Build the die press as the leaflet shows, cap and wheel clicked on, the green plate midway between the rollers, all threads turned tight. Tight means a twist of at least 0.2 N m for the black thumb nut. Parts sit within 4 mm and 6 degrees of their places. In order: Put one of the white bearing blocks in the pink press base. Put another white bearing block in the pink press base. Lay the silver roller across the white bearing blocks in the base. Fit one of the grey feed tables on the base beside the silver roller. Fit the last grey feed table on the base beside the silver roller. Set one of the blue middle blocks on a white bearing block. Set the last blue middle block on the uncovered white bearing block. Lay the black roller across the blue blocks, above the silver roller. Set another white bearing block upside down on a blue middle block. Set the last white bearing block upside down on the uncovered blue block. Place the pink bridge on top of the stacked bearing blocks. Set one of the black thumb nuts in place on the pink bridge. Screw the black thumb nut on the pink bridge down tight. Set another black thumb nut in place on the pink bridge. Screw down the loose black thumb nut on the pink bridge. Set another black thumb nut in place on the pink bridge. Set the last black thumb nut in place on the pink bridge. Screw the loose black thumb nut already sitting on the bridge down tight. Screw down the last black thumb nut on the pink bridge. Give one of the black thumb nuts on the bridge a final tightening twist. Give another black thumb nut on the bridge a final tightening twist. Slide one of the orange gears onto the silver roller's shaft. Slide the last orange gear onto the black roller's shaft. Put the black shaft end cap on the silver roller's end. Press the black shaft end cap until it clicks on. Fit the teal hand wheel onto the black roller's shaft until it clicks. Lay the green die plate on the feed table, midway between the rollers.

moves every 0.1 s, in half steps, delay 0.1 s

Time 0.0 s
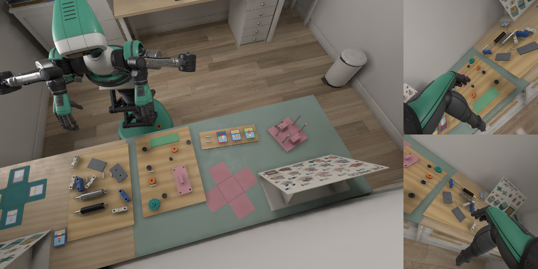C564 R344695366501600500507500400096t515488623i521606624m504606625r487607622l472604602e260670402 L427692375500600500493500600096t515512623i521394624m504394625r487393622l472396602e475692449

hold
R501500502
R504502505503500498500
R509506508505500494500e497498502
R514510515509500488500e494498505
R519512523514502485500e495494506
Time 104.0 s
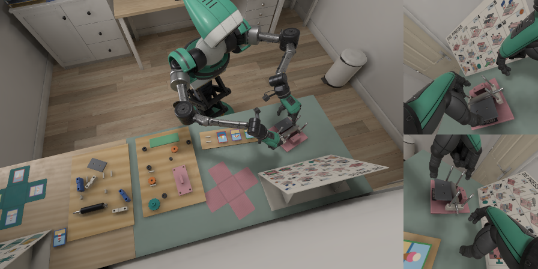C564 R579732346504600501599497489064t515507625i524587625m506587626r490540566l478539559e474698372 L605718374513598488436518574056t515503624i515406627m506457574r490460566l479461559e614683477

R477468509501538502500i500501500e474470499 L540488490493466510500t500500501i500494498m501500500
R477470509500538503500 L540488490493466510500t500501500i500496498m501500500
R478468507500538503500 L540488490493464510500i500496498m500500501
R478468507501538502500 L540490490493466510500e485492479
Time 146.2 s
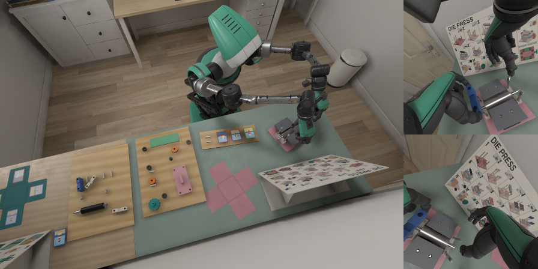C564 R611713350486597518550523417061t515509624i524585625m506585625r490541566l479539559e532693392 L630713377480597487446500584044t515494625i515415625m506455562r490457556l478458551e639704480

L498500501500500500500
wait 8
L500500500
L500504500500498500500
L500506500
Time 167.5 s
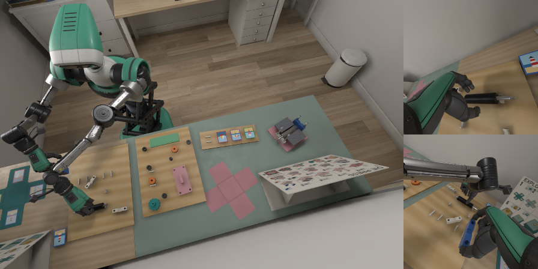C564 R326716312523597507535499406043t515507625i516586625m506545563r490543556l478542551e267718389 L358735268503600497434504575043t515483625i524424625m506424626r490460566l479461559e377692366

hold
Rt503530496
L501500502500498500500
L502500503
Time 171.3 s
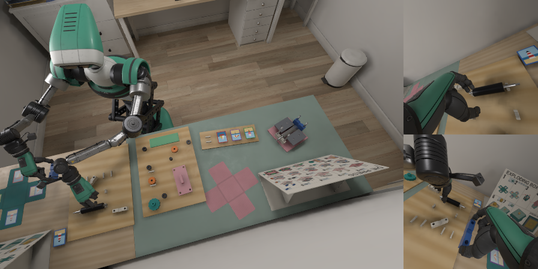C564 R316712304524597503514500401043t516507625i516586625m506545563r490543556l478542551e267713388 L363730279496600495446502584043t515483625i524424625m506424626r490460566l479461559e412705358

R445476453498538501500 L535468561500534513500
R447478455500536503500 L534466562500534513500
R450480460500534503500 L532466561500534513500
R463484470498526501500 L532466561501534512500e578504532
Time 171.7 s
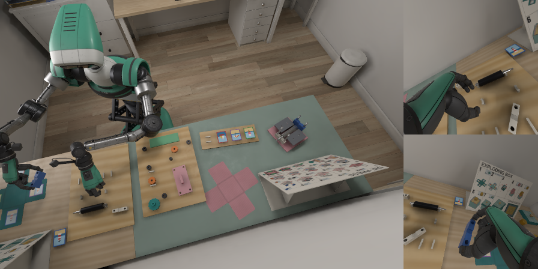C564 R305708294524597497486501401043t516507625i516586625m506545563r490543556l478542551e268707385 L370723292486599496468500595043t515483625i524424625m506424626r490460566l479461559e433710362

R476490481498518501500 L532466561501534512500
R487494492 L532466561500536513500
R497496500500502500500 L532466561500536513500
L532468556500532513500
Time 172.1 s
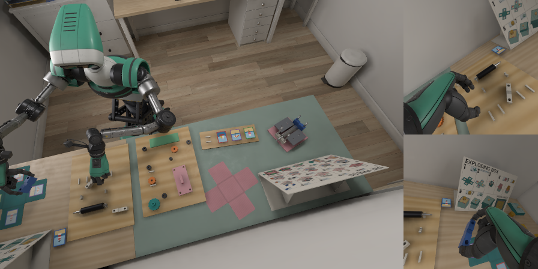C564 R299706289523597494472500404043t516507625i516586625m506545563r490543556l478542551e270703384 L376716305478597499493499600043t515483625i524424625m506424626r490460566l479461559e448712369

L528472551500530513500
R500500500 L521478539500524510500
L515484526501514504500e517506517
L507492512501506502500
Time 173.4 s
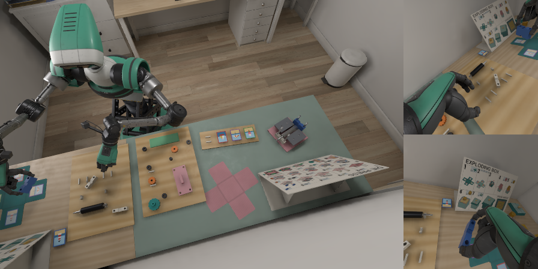C564 R300706289523597494473500404043t515507625i516586625m506545563r490543556l478542551e271703384 L384710318470595505516500599043t515483625i524424625m506424626r490460566l479461559e460713378

B499524523
B499532529
B499538534
B499543539
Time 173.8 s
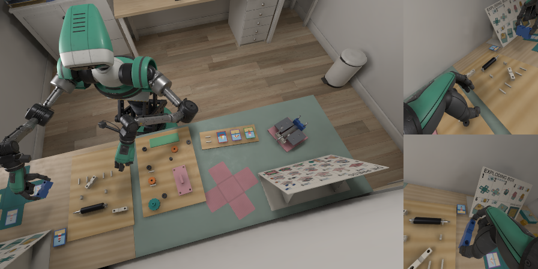C564 R324706283524597496480500402043t515507625i516586625m506545563r490543556l478542551e286703377 L406710318470595503509500600043t515483625i524424625m506424626r490460566l479461559e475713384

B498547544
B497552549
B497557552
B497560555
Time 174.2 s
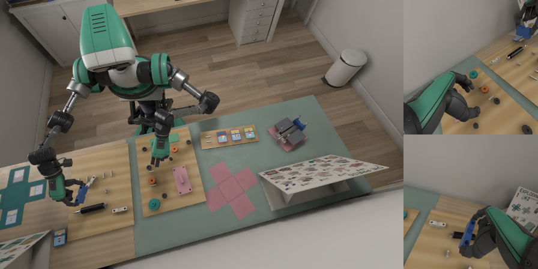C564 R370706278524597499494501400043t515507625i516586625m506545563r490543556l478542551e317703366 L446710323470595499495500600043t515483625i524424625m506424626r490460566l479461559e504713397

B496562558
B496564560
B496566561
B496566561
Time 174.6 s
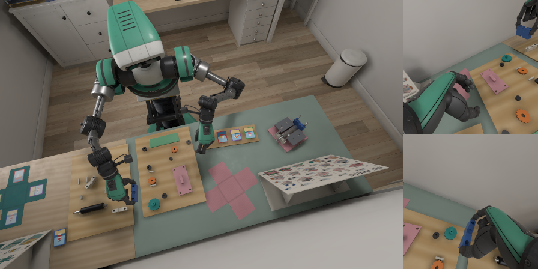C564 R429706280524597503511501401043t515507625i516586625m506545563r490543556l478542551e360703357 L495710338470595493478500597043t515483625i524424625m506424626r490460566l479461559e539713421

B496565560
B497563559
B497561557
B497559555
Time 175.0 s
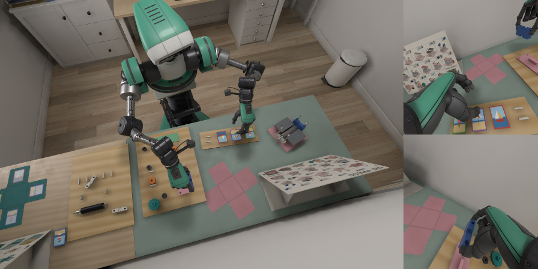C564 R481706291522597507527501404043t515507625i516586625m506545563r490543556l478542551e407703357 L538710359471595489463500593043t515483625i524424625m506424626r490460566l479461559e571713452

B497555551
B498551547
B498546543
B498541538
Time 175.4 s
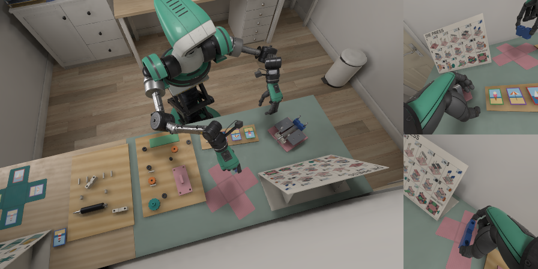C564 R530706310521597510542501409043t515507625i516586625m506545563r490543556l478542551e446703363 L575710386473595484449500586043t515483625i524424625m506424626r490460566l479461559e593713482

B499534532
B500528526
B500521520
B499515513
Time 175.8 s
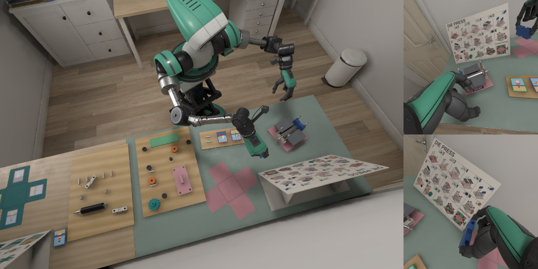C564 R561705328520597512551500414043t515507625i516586625m506545563r490543556l478542551e470703370 L598710408475595481440500580043t515483625i524424625m506424626r490460566l479461559e605713504

B500508507
hold
hold
hold
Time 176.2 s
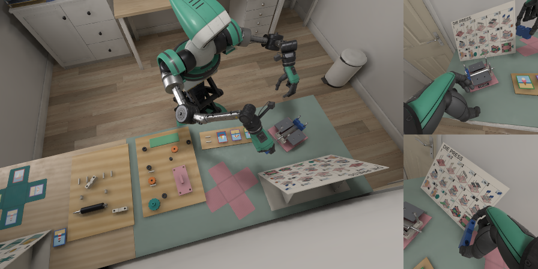C564 R566705331520597513553500415043t515507625i516586625m506545563r490543556l478542551e476703373 L601710412476595481438500579043t515483625i524424625m506424626r490460566l479461559e608713510

hold
hold
R514500512 L500514503
R529504523 L496526501
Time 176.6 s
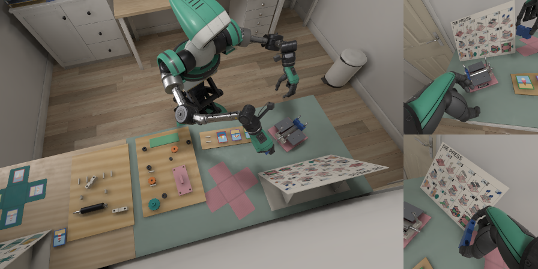C564 R566706331520597513553500415043t515507625i516586625m506545563r490543556l478542551e476703373 L601710412476595481438500579043t515483625i524424625m506424626r490460566l479461559e608713510

R551508542 L497522500
R570508558
R584510567t503530496
R587512570
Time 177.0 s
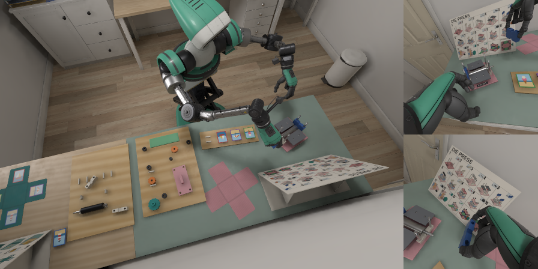C564 R579707340520597513553501415043t515507625i516586625m506545563r490543556l478542551e483703376 L601714412476595481438500579043t515483625i524424625m506424626r490460566l479461559e607714511

R586514569
R583512565497502500500
R570514558e547478540
R555518547e530478527
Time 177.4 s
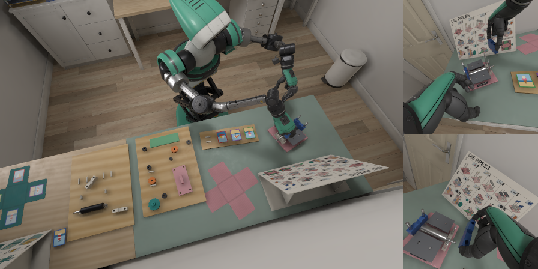C564 R597711355519597512552500415043t516507625i516586625m506545563r490543556l478542551e497700385 L601714412476595481438500579043t515483625i524424625m506424626r490460566l479461559e607714511

R532516526e512484513
R512514509e502496503
R502506499e496500498
hold
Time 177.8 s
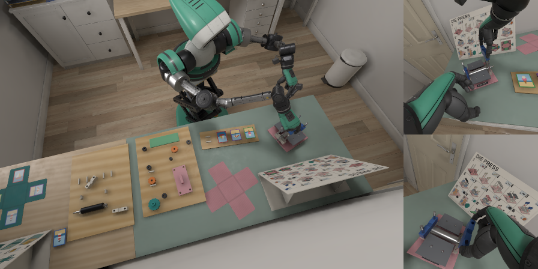C564 R603714360520597512552500415043t516507625i516586625m506545563r490543556l478542551e501697389 L601714412476595481438500579043t515483625i524424625m506424626r490460566l479461559e607714511

R498500501
hold
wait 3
R500498500
hold
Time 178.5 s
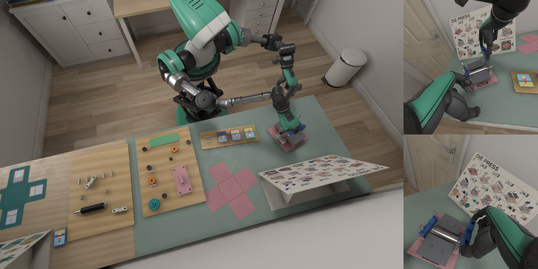C564 R603714360520597512552500415043t516507625i516586625m506545563r490543556l478542551e501697389 L601714412476595481438500579043t515483625i524424625m506424626r490460566l479461559e607714511

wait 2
R497500500500498500500
R498502497
R496504495e492494493
R498504497e490492493
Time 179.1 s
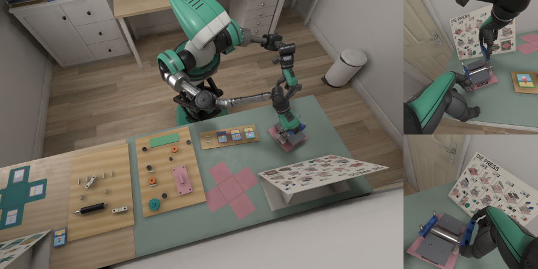C564 R603714359520597512553500415043t516507625i516586625m506545563r490543556l478542551e501697389 L601714412476595481438500579043t515483625i524424625m506424626r490460566l479461559e607714511

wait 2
R498498501
hold
Rt501530496
hold
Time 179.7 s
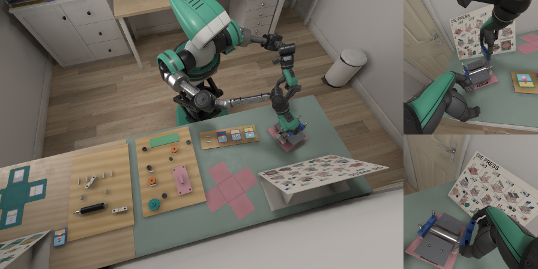C564 R603715359520597512553500415043t516507625i516586625m506545563r490543556l478542551e500696388 L601714412476595481438500579043t515483625i524424625m506424626r490460566l479461559e607714511

hold
R500500500500498500500
hold
R498500501
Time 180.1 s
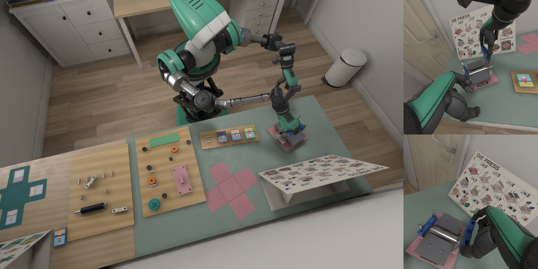C564 R603715359520597512554500416043t515507625i516586625m506545563r490543556l478542551e500696388 L601714412476595481438500579043t515483625i524424625m506424626r490460566l479461559e607714511

R498502501
R498504501497500500500
R500504500
R500504500
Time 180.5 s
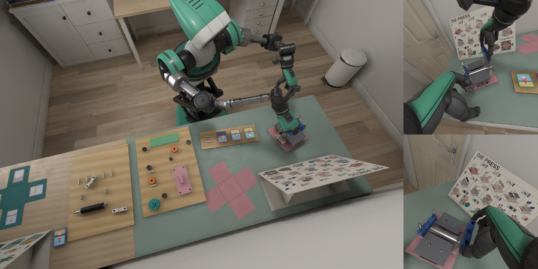C564 R602716359520597511554499416043t515507625i516586625m506545563r490543556l478542551e499697387 L601714412476595481438500579043t515483625i524424625m506424626r490460566l479461559e607714511

R500506500
R500508500
R500508500
R498506501
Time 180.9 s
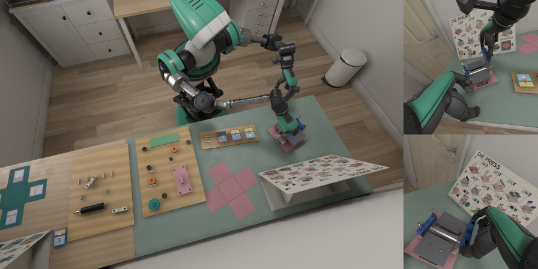C564 R603718359520597511554499416043t515507625i516586625m506545563r490543556l478542551e499697387 L601714412476595481438500579043t515483625i524424625m506424626r490460566l479461559e607714511

R498504501
hold
R500500500
hold
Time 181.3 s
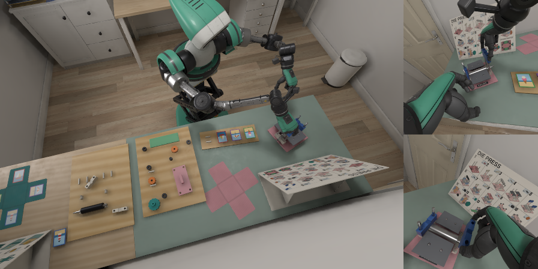C564 R602719359520597511554499416043t515507625i516586625m506545563r490543556l478542551e499698387 L601714412476595481438500579043t515483625i524424625m506424626r490460566l479461559e607714511

hold
hold
R498506501
R498518501
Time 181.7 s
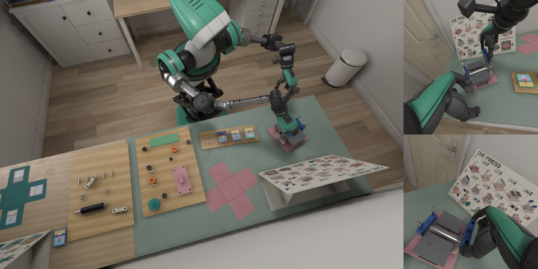C564 R603719359520597511554499416043t515507625i516586625m506545563r490543556l478542551e499698387 L601714412476595481438500579043t515483625i524424625m506424626r490460566l479461559e607714511

R500532500501500502500 L499500498
R500544500501502502500
R500552500
R500550500
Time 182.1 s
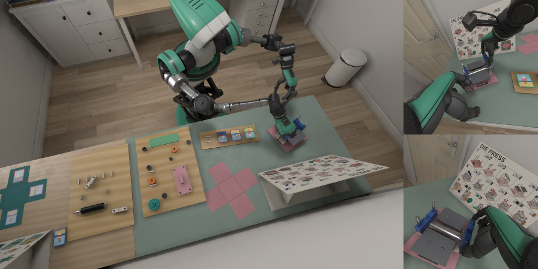C564 R603727359519597512553500415043t515507625i516586625m506545563r490543556l478542551e499702387 L601714411476595481438500579043t515483625i524424625m506424626r490460566l479461559e607714511

R500544503
R498536501501500502500
R500522500
R501512502t501522498i501477498
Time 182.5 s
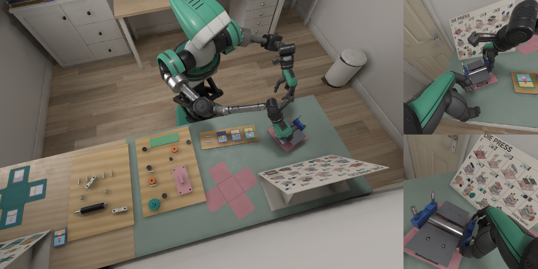C564 R602736359518598512553500415043t515507625i516586625m506545563r490543556l478542551e497707386 L601714411476595481438500579043t515483625i524424625m506424626r490460566l479461559e607714511

Rt500508500i500492500
Rt500499500i500501500
Rt500498500
Rt500498500i500501500
Rt500498500i500501500
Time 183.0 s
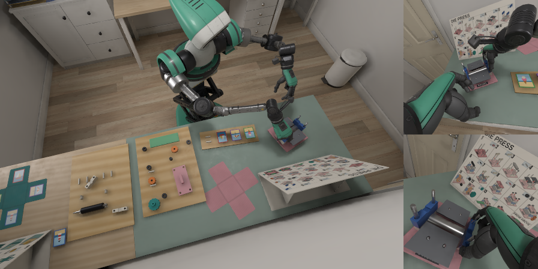C564 R603737359518598512553500415047t515505625i515588625m506545563r490543556l478542551e498708387 L601714411476595481438500579043t515483625i524424625m506424626r490460566l479461559e607714511

Rt500495500i500506500m500500502r500499501l500499501
Ri500507500m500499506r500499502
Ri500505500r500499505l500499504
Ri500501500m500500506r500497505l501497505
Rm500500506r500498506l501498506
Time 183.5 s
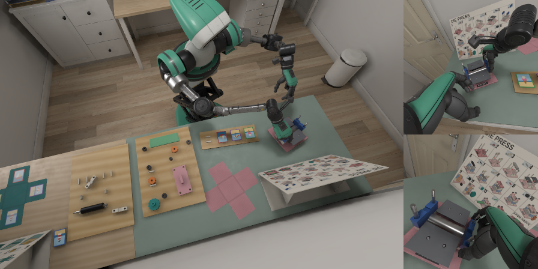C564 R603737359518598512553501415054t515500625i515595625m506544568r490542558l478541552e498708387 L601714411476595481438500579043t515483625i524424625m506424626r490460566l479461559e607714511

Ri500499500r500499505l501500503
Rr500500504l500501503
Rm500500501l500500502
Rm500500501
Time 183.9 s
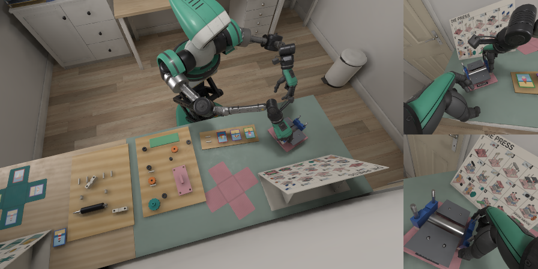C564 R603737359518598512553500415054t515500625i515594625m506544573r490540565l479539558e498708387 L601714411476595481438500579043t515483625i524424625m506424626r490460566l479461559e607714511

R498498501
R496486498
R494470495
R491454494
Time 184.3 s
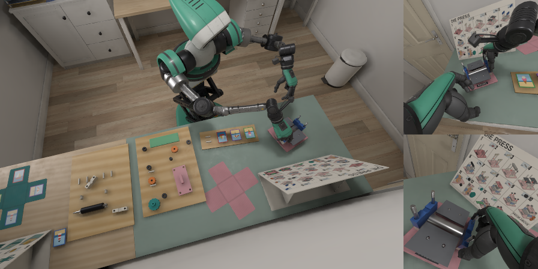C564 R602735359518598512553500415054t515500625i515594625m506544574r490540566l478539559e497707386 L601714411476595481438500579043t515483625i524424625m506424626r490460566l479461559e607714511

R489450496
R493466498e496480495
hold
hold
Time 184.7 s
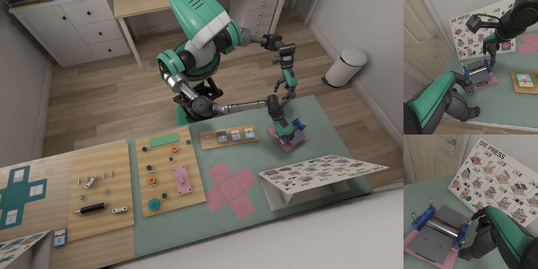C564 R601727358518598512553500415054t515500625i515594625m506544574r490540566l478539559e497703385 L601714411476595481438500579043t515483625i524424625m506424626r490460566l479461559e607714511

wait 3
Rt500499500i500501500m500500501
Rt500497500i502504500m499501512
Rt500493500i505508500m499512533
Rt500490499i507509500m499541547
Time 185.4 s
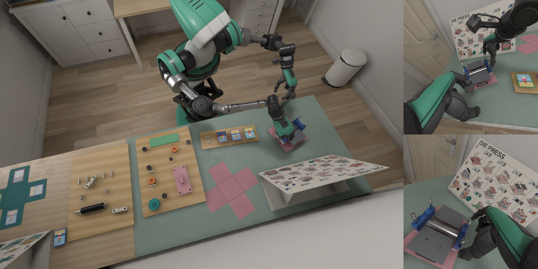C564 R601727358518598512553500415056t515499625i516596625m506543577r490540566l478539559e497703385 L601714411476595481438500579043t515483625i524424625m506424626r490460566l479461559e607714511

Rt500491498i506507499m501554538
Rm501549517
Rm501528502
Rm501512499
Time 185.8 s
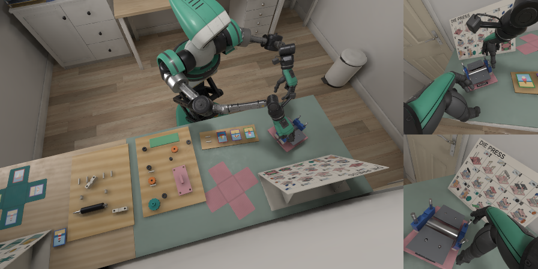C564 R601727358518598512553500415096t515489623i523605625m506594626r490540566l478539559e497703385 L601714411476595481438500579043t515483625i524424625m506424626r490460566l479461559e607714511

hold
hold
hold
R488496491t500508502i500498501m500497500 L501492514
R475494479498500501500t500514501i500492501m500491500 L504482532
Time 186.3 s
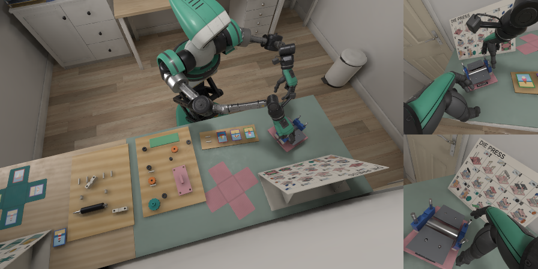C564 R601727358518598512553500415096t515488623i523606624m507606625r490540566l478539559e497703385 L601714411476595481438500579043t515483625i524424625m506424626r490460566l479461559e607714511

R454490462497500502500t500516501i500489501m500488500 L506468552
R436488448497498502500t500512500i501490500m500488500 L511458569
R426486438498496504500t500511500m500488500 L512454576
R421484434496496505500t500513500i500493499m500488500e439498465 L510456574498502501500
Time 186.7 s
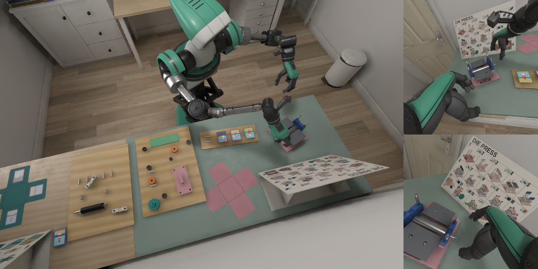C564 R592725350517598510553499415075t515504624i523593626m507594625r490540566l478539559e490704380 L602708422476595481438500578043t515483625i524424625m506424626r490460566l479461559e607711520

R420484432496498505500t500512500i500490500m500488500e439494468 L508466558
R420484432496498505500t500504500i500489500m500489500 L507476540
R422486431496498505500t500502500i500489500m500495500 L503490520
R420484429496498505500t500502500i500495500m500496500
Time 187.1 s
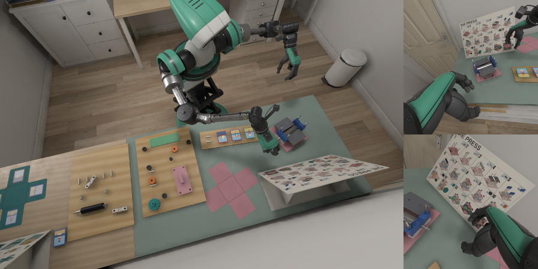C564 R574722336514599508555499416050t515516624i524583626m507580625r490540566l478539559e477704373 L604701434475595480439500579043t515483625i524424625m506424626r490460566l479461559e605706532

R422484431498498504500t500502500i500495500
R422484431495498504500t500505499m500495499
R420484432495496504500t500501500i500498500m500499500 L500498500
R420484432496496505500e456486491
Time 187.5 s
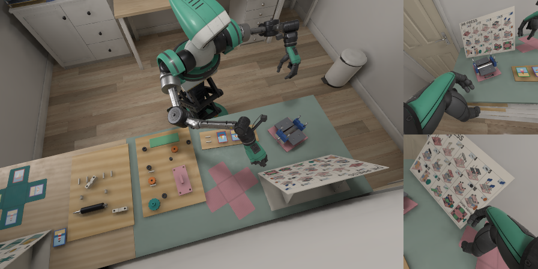C564 R557719320511599505556498417042t515518624i524576626m507575625r490540566l478539559e466704370 L604701435475595481439500579043t515483625i524424625m506424626r490460566l479461559e605705533

R420484432496498505500e461482491
R422484431495498504500t500499500m500501500
R422482431495498504500
R420482432496498505500
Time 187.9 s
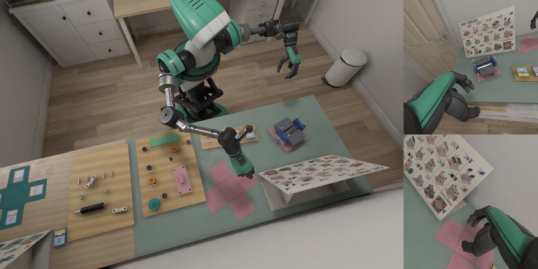C564 R540716306507600502558498419042t515518624i524576626m507575625r490540566l478539559e457701368 L604701435475595481439500579043t515483625i524424625m506424626r490460566l479461559e605705533

R420484432496498505500
R423486433495498504500
R425484436495498504500
R430486442495498504500
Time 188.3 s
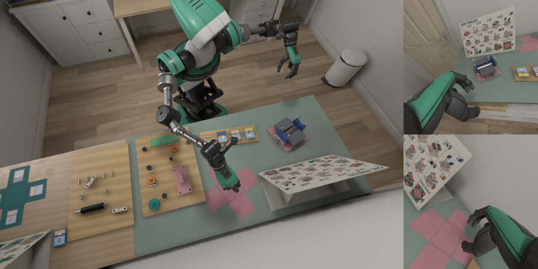C564 R523712291504600500560497420043t515518624i524576626m507575625r490540566l478539559e454697367 L604700435475595481439500579043t515483625i524424625m506424626r490460566l479461559e605705533

R448488456
R467492472497500502500
R485496486
hold
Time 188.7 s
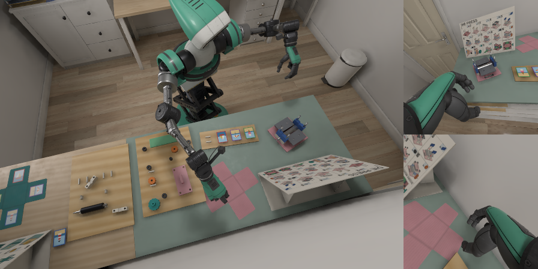C564 R511710281503600498561497421043t515518624i524576626m507575625r490540566l478539559e455693368 L604700435475595481439500579043t515483625i524424625m506424626r490460566l479461559e605705533

R500498500
hold
hold
B500498498
B498491493
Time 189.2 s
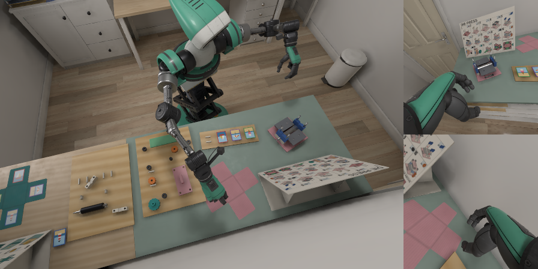C564 R510710280502600497561497421043t515518624i524576626m507575625r490540566l478539559e455693368 L604700435475595481439500579043t515483625i524424625m506424626r490460566l479461559e605705533

B497482485
B495472476
R489502496502500499500 B493464469
B491457463
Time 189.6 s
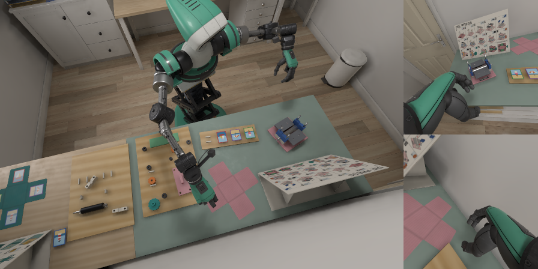C564 R496710276501600497557497418043t515518624i524576626m507575625r490540566l478539559e444693366 L596701427474595481442500582043t515483625i524424625m506424626r490460566l479461559e601705524

B490451458
R498498501 B489447454
B488445453
B487445452
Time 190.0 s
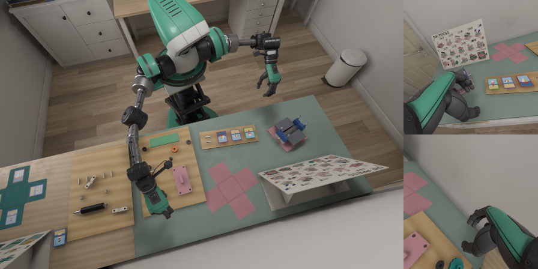C564 R450710267501600497547497412043t515518624i524576626m507575625r490540566l478539559e410692362 L568701404472595485453500588043t515483625i524424625m506424626r490460566l479461559e585705500

B488445452
B489448454
B490452459
B491458464
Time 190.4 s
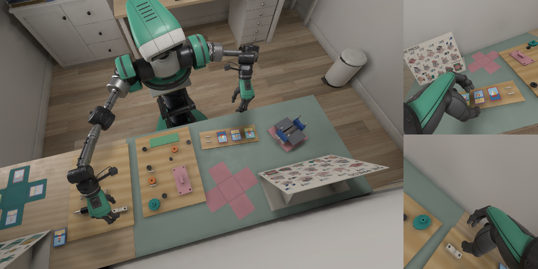C564 R396710264501600497534497406043t515518624i524576626m507575625r490540566l478539559e371692364 L533700383471595489466500594043t515483625i524424625m506424626r490460566l479461559e564705475

B493465470
B495474476
B497483484
B499492493
